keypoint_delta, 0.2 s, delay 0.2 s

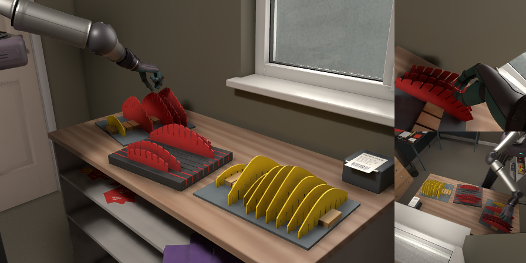R -201 471 1722, 21 97 13, 82 -24 52, 9, tips 15 35 124, 24 59 125, 6 59 125, -10 40 66, -21 39 60. Base. Camera 632, -1 37 93, 100 4 0

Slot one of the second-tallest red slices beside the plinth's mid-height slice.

R500509499495501498503499503t500499500i500499500m500500500l501501499 B500500500
